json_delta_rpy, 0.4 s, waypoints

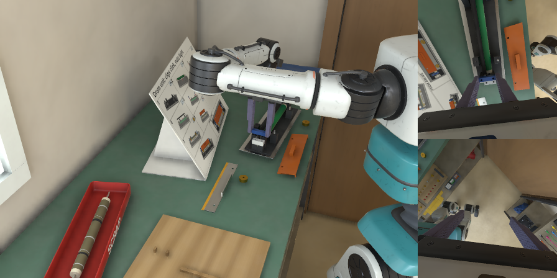R 290 -331 321, 0 0 -100, 0 -100 0, 128. L 405 289 75, 0 0 -100, -66 -75 0, 45. Base. Camera -620 752 782, 80 -24 -55, -28 -96 1

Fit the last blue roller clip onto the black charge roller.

{"right": {"position": {"x": 0.1, "y": 0.0, "z": 0.2}}, "left": {"position": {"x": -0.1, "y": -0.2, "z": -7.4}, "grip": 0.28}, "base": {"forward": -0.1, "left": -0.1, "turn_left": 0.0}}
